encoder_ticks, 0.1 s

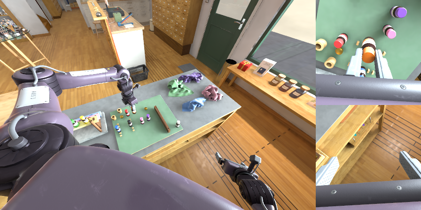R joints -46 19 7 136 -13 -49 28, 369 -259 193, 64 0 -77, 1 -100 0, 110. L joints 78 67 -98 93 -71 -6 94, 454 383 186, 1 0 -100, -36 -93 0, 22. Torso joints 890. Base. Camera 122 33 793, 55 25 -79, 41 -91 0
1525,2261,2129,3595,1901,1491,2363,110,2941,2814,938,3107,1236,1985,3118,22,890,0,0,2048

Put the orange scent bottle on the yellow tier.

1526,2261,2129,3594,1901,1491,2363,110,2937,2926,948,3196,1228,1982,3105,0,890,0,0,2048
